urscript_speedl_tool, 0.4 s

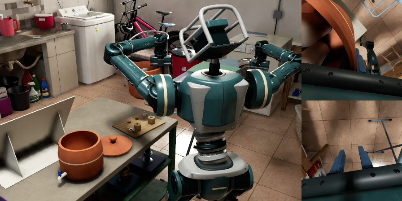R 644 671 1780, 0 100 -1, -92 0 39, 34. L 58 598 1617, 4 100 -3, 100 -4 -5, 9. Base. Camera 865, 0 41 91, 100 0 0

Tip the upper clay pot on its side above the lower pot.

speedl(in_tool([-0.017, -0.012, 0.008, -0.01, 0.00, 0.02]), a=5) # right
rq_move(177) # right
speedl(in_tool([0.029, 0.193, -0.094, 0.00, 0.00, -0.36]), a=5) # left
rq_move(255) # left
set_base([0.000, 0.000, 0.000])
